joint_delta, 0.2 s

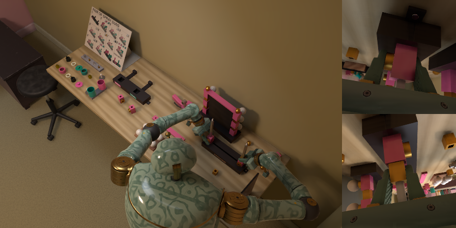R joints 69 70 -82 111 110 -45 -27, 473 -228 100, 27 62 -74, -92 39 -1, 22. L joints 75 5 -78 41 135 -87 -63, 553 -29 55, -26 -62 -74, 92 -40 0, 41. Torso joints 299. Base. Camera -411 -201 1641, 54 23 -81, 35 -94 -3

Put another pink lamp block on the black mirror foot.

R500499500499500500500522 L500500500500500500500497
